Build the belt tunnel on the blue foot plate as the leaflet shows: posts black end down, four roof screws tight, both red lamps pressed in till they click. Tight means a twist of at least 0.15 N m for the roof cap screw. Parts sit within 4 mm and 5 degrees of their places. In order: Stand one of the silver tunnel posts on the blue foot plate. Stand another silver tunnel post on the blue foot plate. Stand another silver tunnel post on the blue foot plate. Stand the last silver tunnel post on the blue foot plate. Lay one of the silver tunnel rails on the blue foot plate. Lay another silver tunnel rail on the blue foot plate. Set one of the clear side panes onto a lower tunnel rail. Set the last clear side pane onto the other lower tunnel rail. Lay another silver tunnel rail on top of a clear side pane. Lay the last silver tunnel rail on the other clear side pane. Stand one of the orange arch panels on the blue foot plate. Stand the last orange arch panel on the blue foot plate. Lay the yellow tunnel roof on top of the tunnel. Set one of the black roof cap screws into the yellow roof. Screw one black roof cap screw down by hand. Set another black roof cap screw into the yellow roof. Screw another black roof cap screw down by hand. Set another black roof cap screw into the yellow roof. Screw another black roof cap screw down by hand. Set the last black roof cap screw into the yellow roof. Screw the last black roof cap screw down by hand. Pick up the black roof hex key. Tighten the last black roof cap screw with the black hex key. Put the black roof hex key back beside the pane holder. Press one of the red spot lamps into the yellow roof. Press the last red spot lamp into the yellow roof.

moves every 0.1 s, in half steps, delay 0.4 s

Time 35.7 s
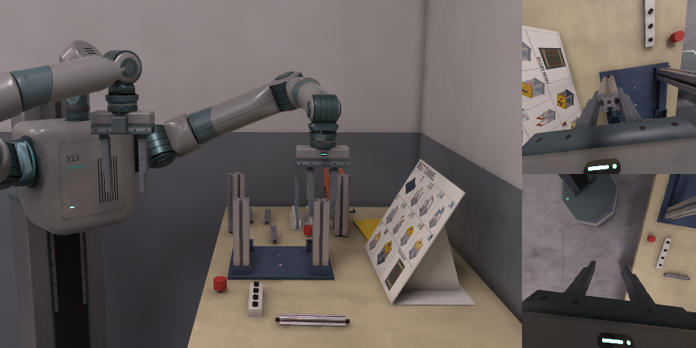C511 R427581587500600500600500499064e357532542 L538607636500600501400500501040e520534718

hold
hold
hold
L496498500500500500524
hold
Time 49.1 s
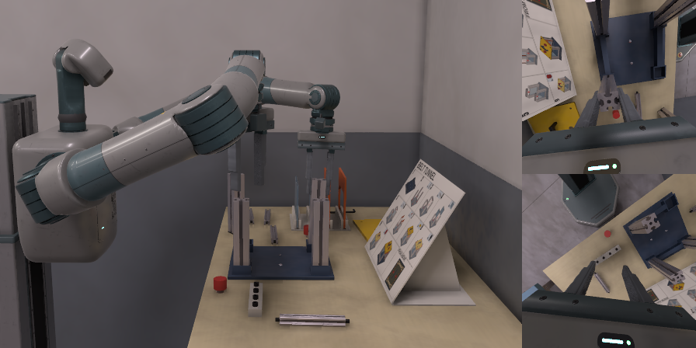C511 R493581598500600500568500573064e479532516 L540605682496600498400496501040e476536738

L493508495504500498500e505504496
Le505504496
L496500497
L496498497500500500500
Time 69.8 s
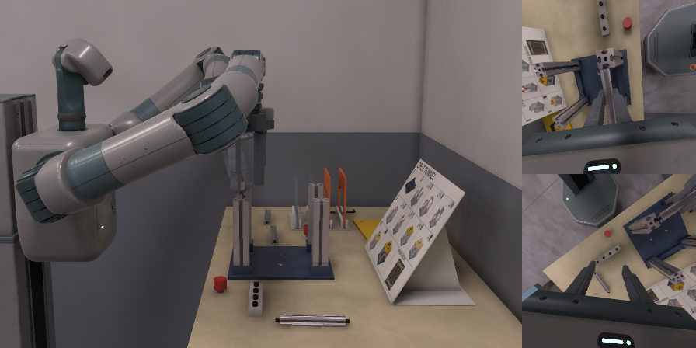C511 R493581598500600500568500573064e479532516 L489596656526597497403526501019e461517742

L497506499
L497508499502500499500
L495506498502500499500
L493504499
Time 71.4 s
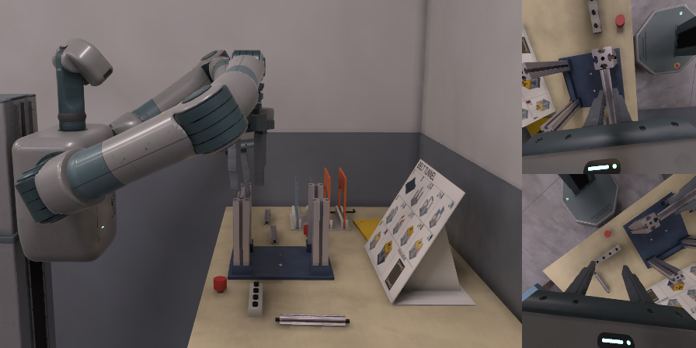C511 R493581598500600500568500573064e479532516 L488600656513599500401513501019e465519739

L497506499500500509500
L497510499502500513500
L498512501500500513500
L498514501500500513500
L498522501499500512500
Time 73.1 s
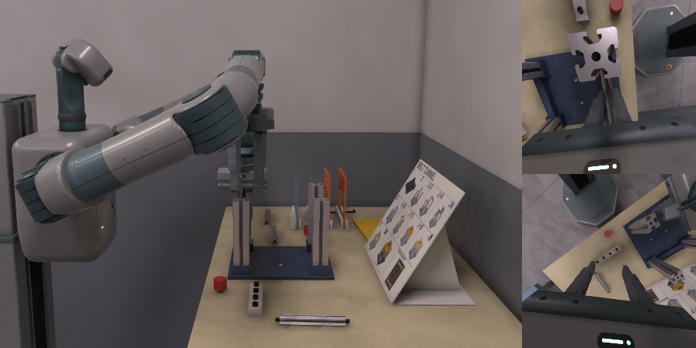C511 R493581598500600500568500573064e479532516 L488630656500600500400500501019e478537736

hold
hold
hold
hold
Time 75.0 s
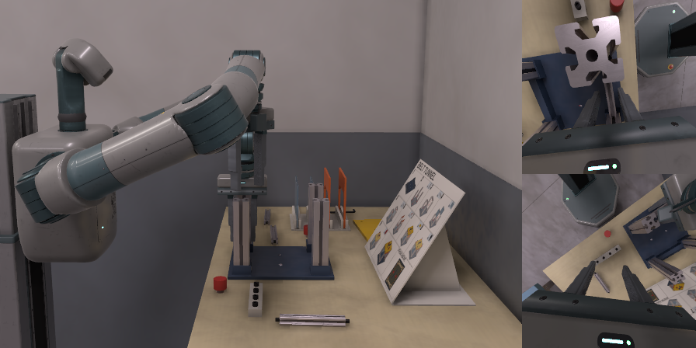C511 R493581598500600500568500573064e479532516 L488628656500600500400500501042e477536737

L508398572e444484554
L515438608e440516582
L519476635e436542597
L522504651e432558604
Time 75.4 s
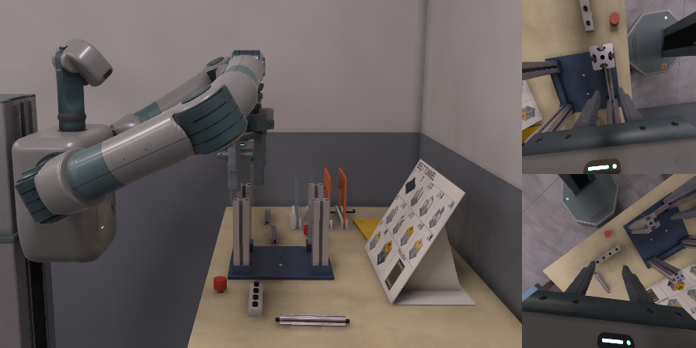C511 R493581597500600500568500573064e479532516 L488599658500600500400500501042e465521740

L523520658e431570602
L521526659e430572594
L522528660502502499500e430576585
L522528660e429572574
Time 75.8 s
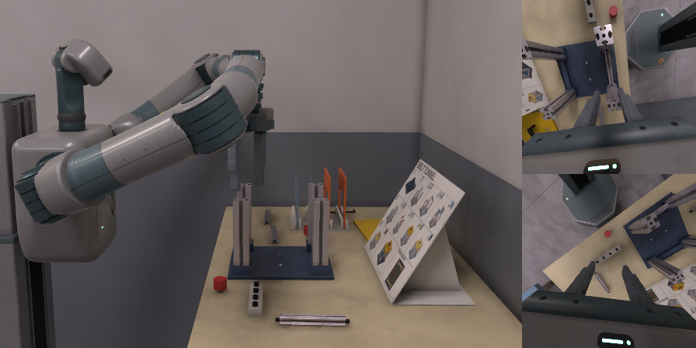C511 R493581598500600500568500573064e479532516 L491589675500600500400500501042e455526755

L524526660e431566564
L524526660e436564555
L522526660e440558547
L522528660e448554539
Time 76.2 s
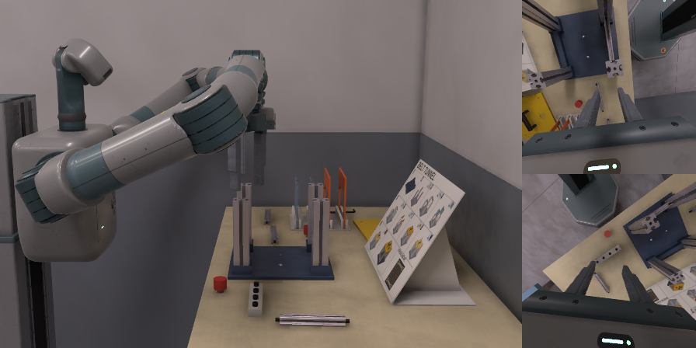C511 R493581598500600500568500573064e479532516 L495593701500600499400500502042e442538770

L524528660e453548532
L524530660e463544525
L523542653504502498500e468540520
L520562643
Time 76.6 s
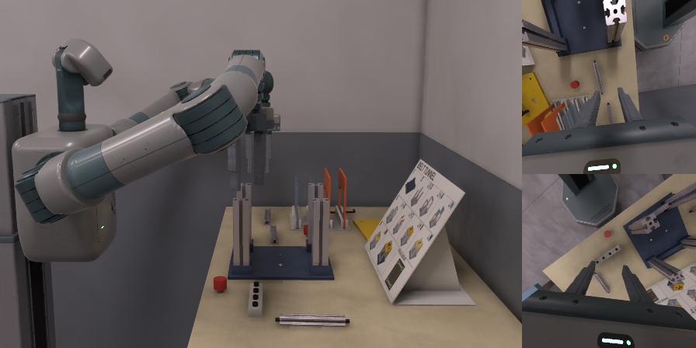C511 R493581598500600500568500573064e479532516 L499598728500600499400500502042e431548779

L516590617
L510620582
L507636548
L503634521
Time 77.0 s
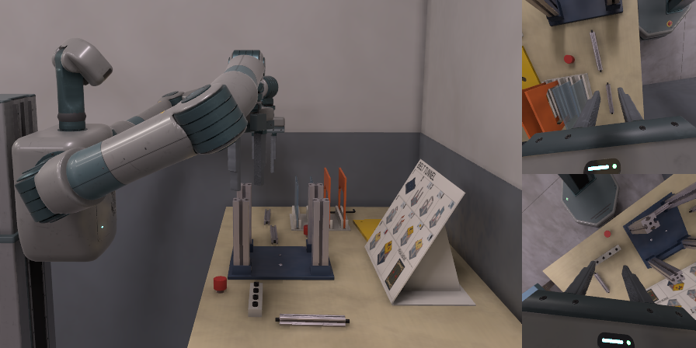C511 R493581598500600500568500573064e479532516 L503604754500600499400500503042e424556783

L501612506502500499500e499524503
L500582500
L499550498
hold
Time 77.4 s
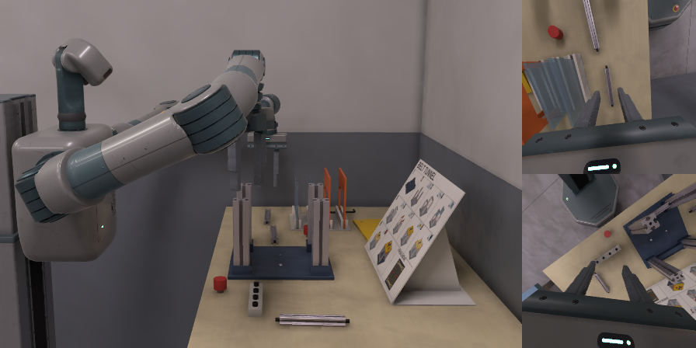C511 R493581598500600500568500573064e479532516 L505623767500600499400500503042e422563785

hold
hold
hold
hold
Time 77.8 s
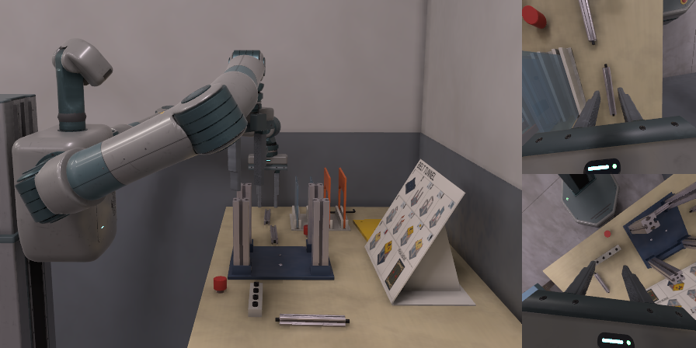C511 R493581598500600500568500573064e479532516 L505637768500600500400500503042e422565785

hold
hold
L499496498
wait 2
L499504498
L496514497
L496532497
L495542498
L496542500
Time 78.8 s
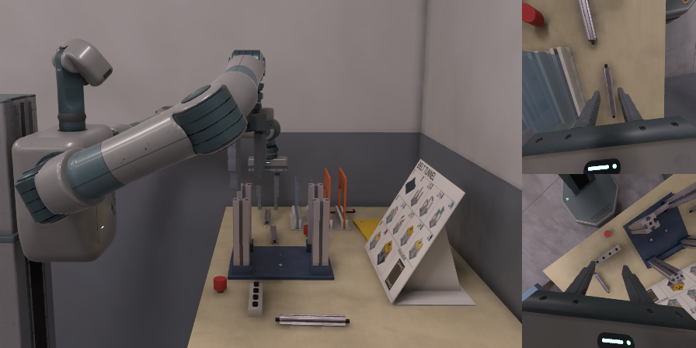C511 R493581598500600500568500573064e479532516 L505637768500600500400500503042e422565785

L497532499
L497518499
hold
hold
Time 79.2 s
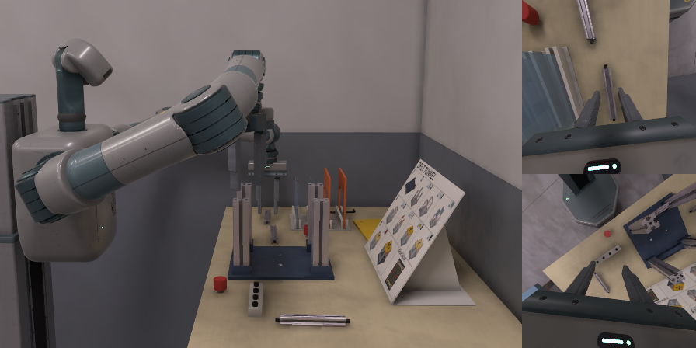C511 R493581598500600500568500573064e479532516 L505643768500600500400500503042e422567785

L499498498500500500460
L499498498500500500460
L499496498500500500460
hold
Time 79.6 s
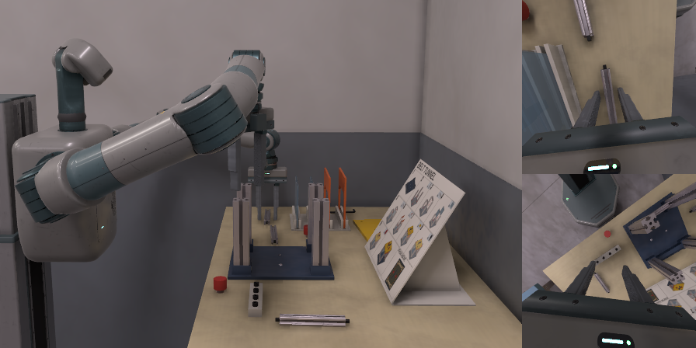C511 R493581598500600500568500573064e479532516 L505646768500600500400500503042e422568785

hold
hold
L499484498
L498468496
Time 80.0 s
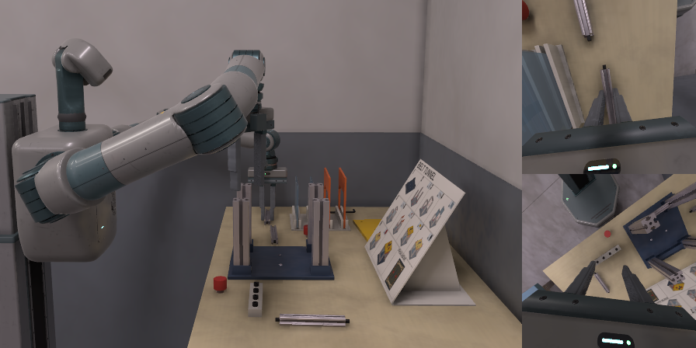C511 R493581598500600500568500573064e479532516 L505646768500600500400500503019e422568785

L502440486
L506414471502500499500
L514396442501500497500e522462490
L525390413500500496500e536450483
L530396388499500494500
L534404373498500492500
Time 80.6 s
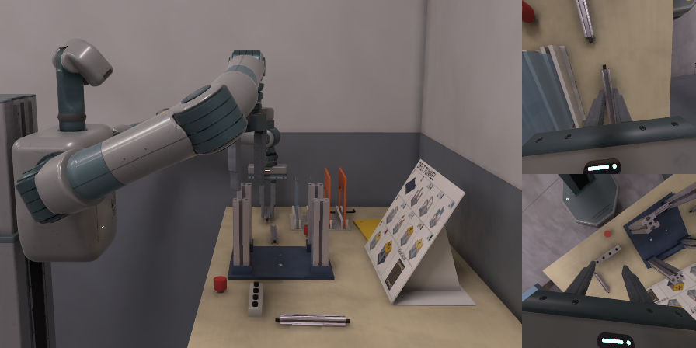C511 R493581598500600500568500573064e479532516 L505641767500600500400500503019e422566785

L537414365498498492500
L539420359497500490500
L540426357497500490500e577444452
L541428354497500490500e578438445
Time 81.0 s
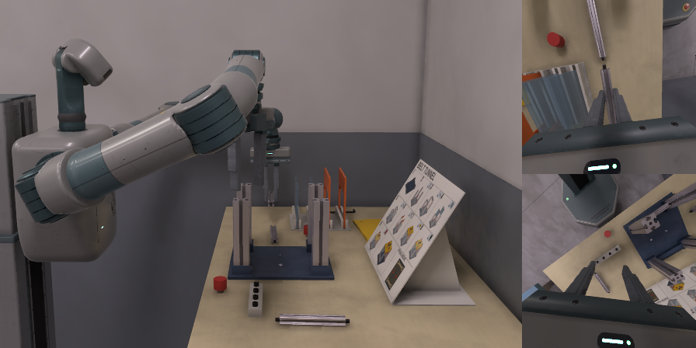C511 R493581598500600500568500573064e479532516 L510624753503600500400503503019e429558782

L540430352497500490500e579436438
L540430352497500490500e580438430
L541432354497498490500e579440424
L541432354497498490500e578440418
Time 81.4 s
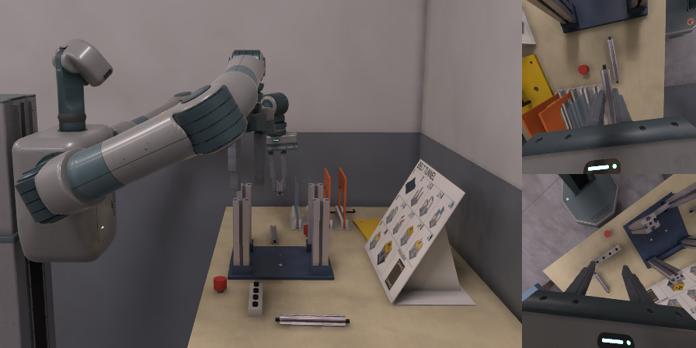C511 R493581598500600500568500573064e479532516 L517611730509600500400509502019e441549775

L541432354497500490500e576442413
L542432351497500488500e572442405
L542436351497500488500e570444397
L541442349497500488500e568448392
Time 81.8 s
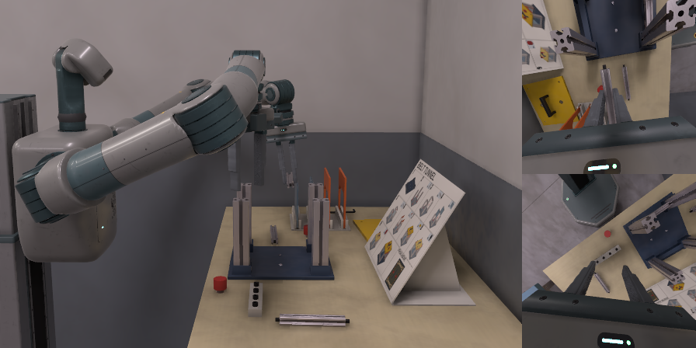C511 R493581598500600500568500573064e479532516 L524600706514599499401514502019e454539763

L541454349497500490500e566458388
L539472355497500490500e564468389
L533504380497500490500
L525532410
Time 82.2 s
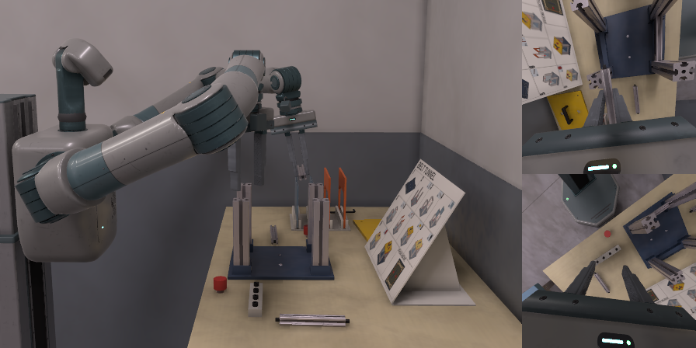C511 R493581598500600500568500573064e479532516 L531589682519598497402520501019e465529747

L513546449
L505544478
L499528494499500498500
hold
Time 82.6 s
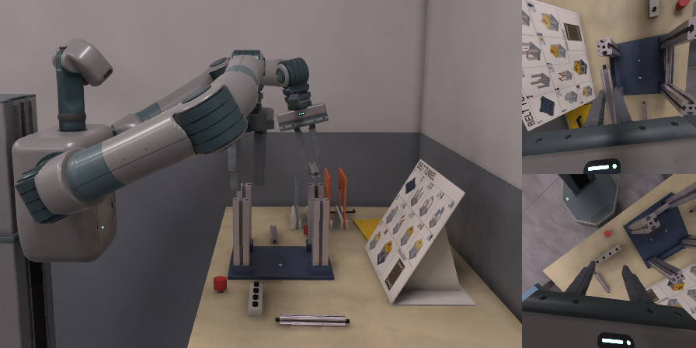C511 R493581597500600500568500573064e479532516 L538586659524597497403524501019e474525731

hold
hold
hold
hold
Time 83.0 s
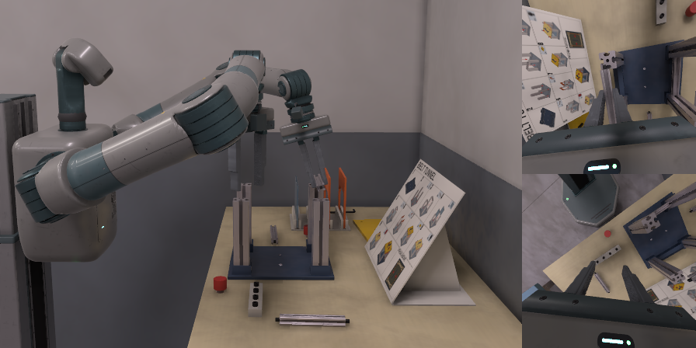C511 R493581598500600500568500573064e479532516 L539593655526597496403526501019e476527730

hold
L498498501
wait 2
L496502502
L497506504
L497508504
L497510504
L497508504
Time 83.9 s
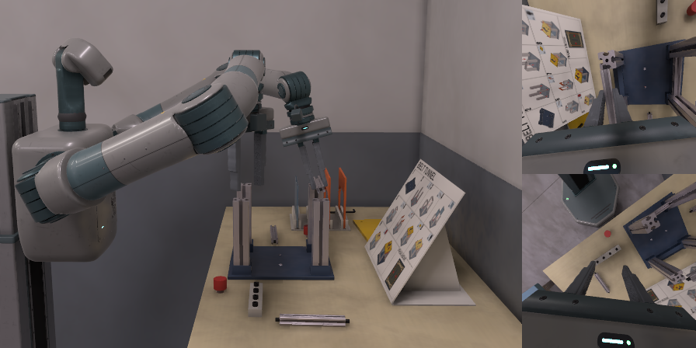C511 R493581598500600500568500573064e479532516 L539593655526597496403526501019e477528730

L497506504
L497504504502498499500
L497504504504498500500
L498506501
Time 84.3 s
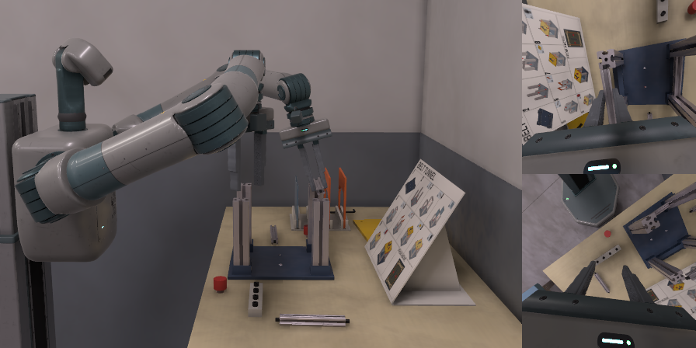C511 R493581598500600500568500573064e479532516 L539595656526597496403526501019e477529731

L498506501504500500500
L497508499504500500500
L497510499
L497510499
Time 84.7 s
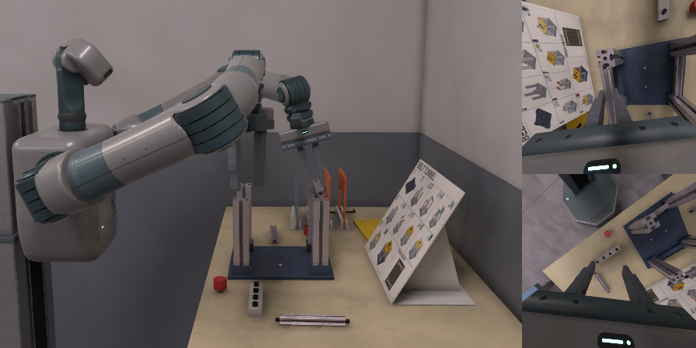C511 R493581598500600500568500573064e479532516 L539596656526597497403526500019e477529731

L496506500e501500497
L493502499499500503500
L491504500500500509500
L496504500501500515500
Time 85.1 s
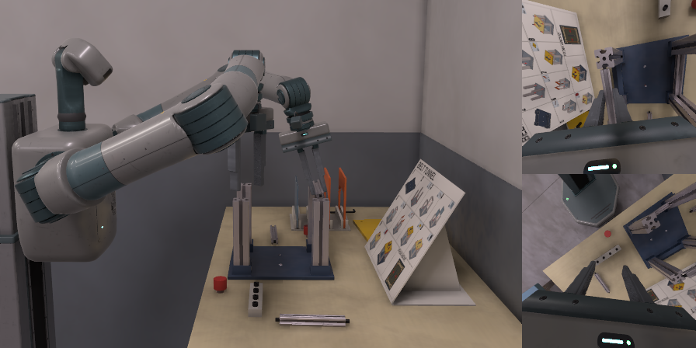C511 R493581597500600500568500573064e479532516 L539598656526597500403526501019e478529729

L497506499501500521500
L500504500501500520500
L497502499
hold
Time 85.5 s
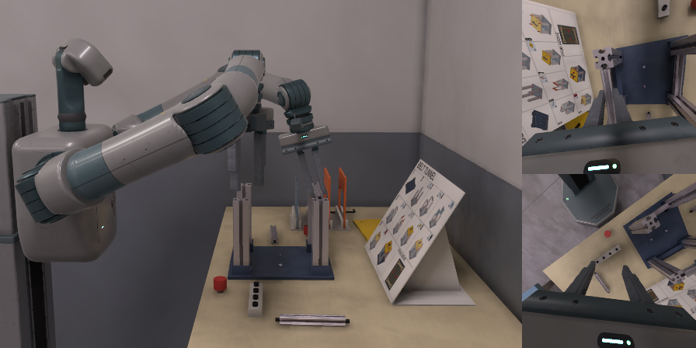C511 R493581598500600500568500573064e479532516 L538599656523597500403523501019e478529728

hold
hold
hold
L498500501499498503500
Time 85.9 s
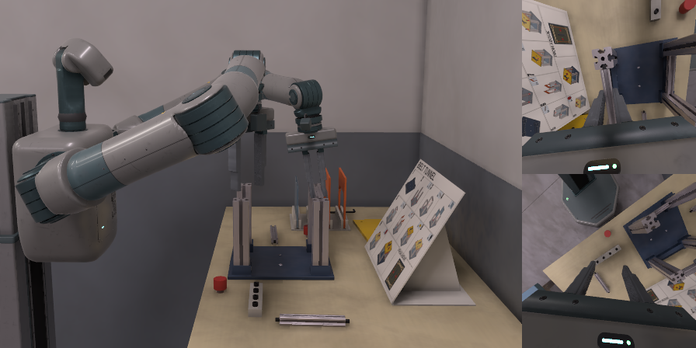C511 R493581598500600500568500573064e479532516 L538600656513599500401513501019e480531726

L498504501501498506500
L498508501501500511500
L497510499500500513500
L497510499500500513500
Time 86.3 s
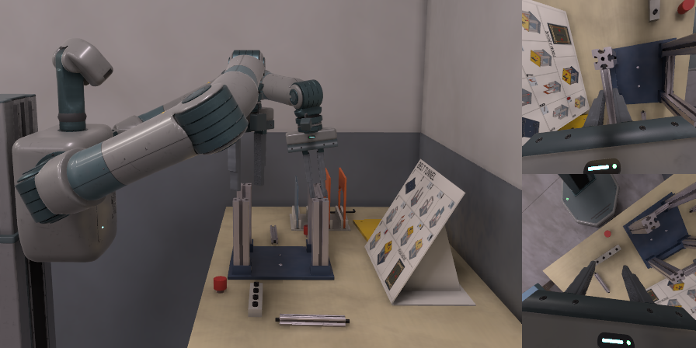C511 R493581598500600500568500573064e479532516 L538600656513599500401513501019e480531726

L497514499500500513500
L498522501501500511500
L498536501500500509500e514522489
L498558501e515530495
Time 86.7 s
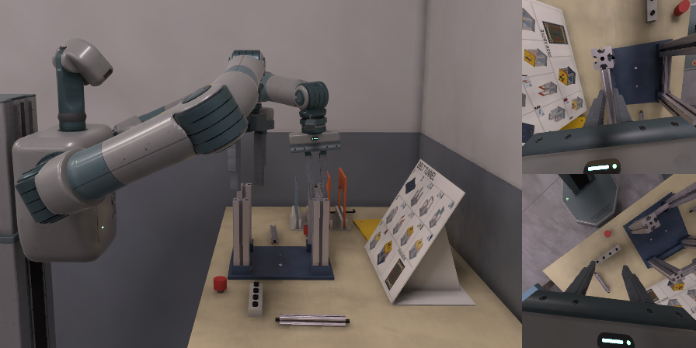C511 R493581598500600500568500573064e479532516 L538602656506600500400506501019e482533724

L498578501e517538498
L497594499e518546500
L498602501
L498602501
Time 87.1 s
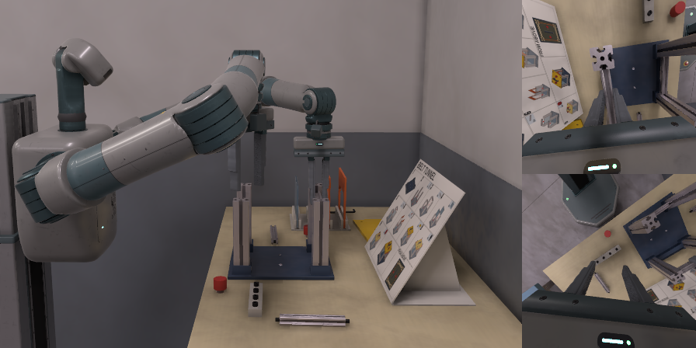C511 R493581598500600500568500573064e479532516 L538607656500600500400500500019e484536722

L498598501
L496582500
L497564499
L497544499
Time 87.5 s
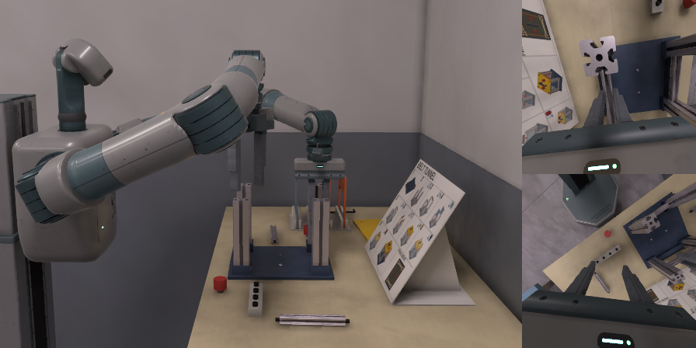C511 R493581598500600500568500573064e479532516 L538624656500600500400500501019e487544723

L498530501e507514492
L498516501e505508493
hold
hold
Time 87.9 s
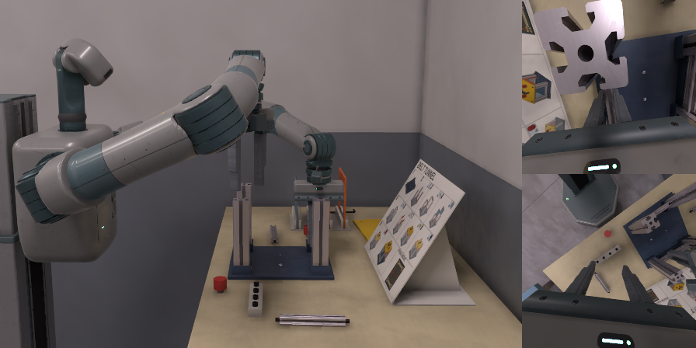C511 R493581598500600500568500573064e479532516 L538636656500600500400500500019e489551724

hold
L498500501500500500523
hold
hold
L497498499
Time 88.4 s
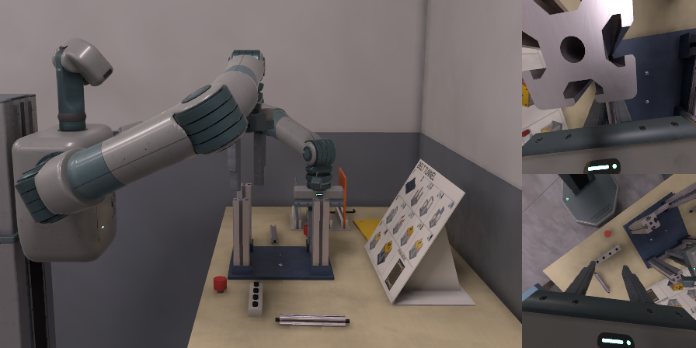C511 R493581598500600500568500573064e479532516 L538638656500600500400500501019e489551723

L497496499
L497484499
L497466499500500500488
L498432501
L498398501e488452494
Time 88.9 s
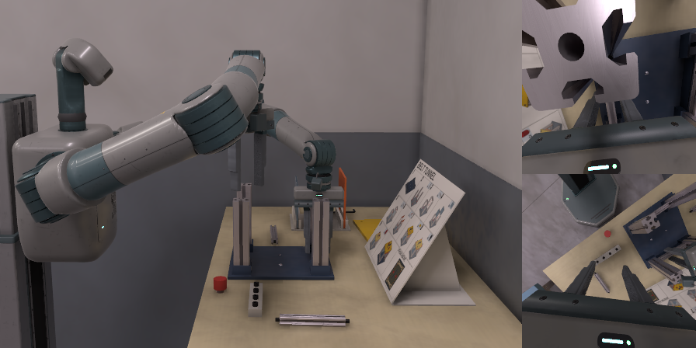C511 R493581598500600500568500573064e479532516 L538638656500600500400500501042e489551723

L497366499e482432491
L497344499
L497332504
L497334512e476430487
